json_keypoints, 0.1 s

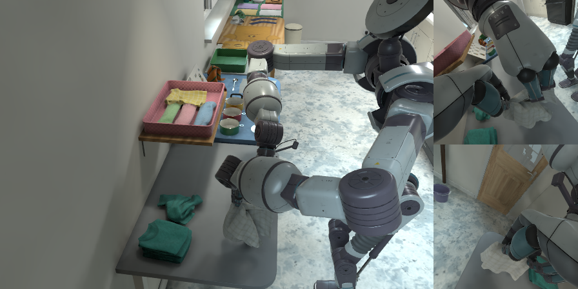R 441 277 975, 0 0 -100, 9 100 0, 0, tips 19 51 152, 26 68 154, 6 63 152. L 541 279 968, 0 1 -100, -8 100 1, 0, tips 20 -51 151, 28 -69 154, 6 -65 152. Base. Camera 456 1285 1892, 13 -82 -56, -99 -15 -1
{"right": {"points": [440.1, 276.6, 1095.4, 439.7, 266.6, 975.4, 441.6, 286.5, 975.4], "thumb": [19.2, 51.3, 151.7], "index": [25.7, 67.6, 153.9], "middle": [5.8, 62.8, 152.3]}, "left": {"points": [541.0, 278.2, 1087.6, 540.7, 289.0, 967.6, 542.2, 269.0, 967.5], "thumb": [19.9, -51.2, 151.4], "index": [27.7, -68.5, 153.8], "middle": [5.8, -64.8, 151.9]}, "base": [0.0, 0.0, 0.000]}

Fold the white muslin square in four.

{"right": {"points": [418.8, 277.8, 1085.4, 418.6, 267.9, 965.3, 420.5, 287.8, 965.4], "thumb": [25.3, 77.7, 139.8], "index": [28.6, 47.4, 145.1], "middle": [6.1, 58.2, 149.1]}, "left": {"points": [520.8, 279.6, 1079.6, 520.5, 290.4, 959.6, 522.0, 270.5, 959.5], "thumb": [24.7, -77.1, 139.7], "index": [28.9, -49.9, 145.8], "middle": [6.2, -60.2, 149.6]}, "base": [-0.1, 0.0, 0.000]}
